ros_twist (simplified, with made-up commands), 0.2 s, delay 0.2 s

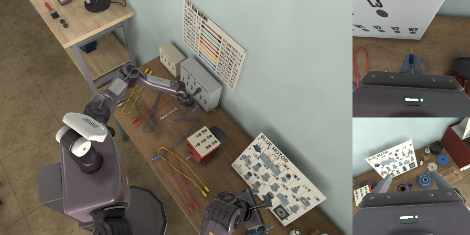R 592 -271 526, 68 0 -73, 0 -100 0, 110. L 589 438 101, 40 16 -90, 33 -94 -2, 11. Base. Camera 251 -364 1520, 13 47 -87, 96 -26 0

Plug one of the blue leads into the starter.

right_twist: {linear: {x: 0.000, y: 0.000, z: 0.000}, angular: {x: 0.00, y: 0.00, z: 0.00}}
right_gripper: {position: 0.110}
left_twist: {linear: {x: 0.014, y: 0.006, z: -0.019}, angular: {x: -0.02, y: -0.04, z: 0.05}}
left_gripper: {position: 0.000}
cmd_vel: {linear: {x: 0.000, y: 0.000}, angular: {z: 0.00}}
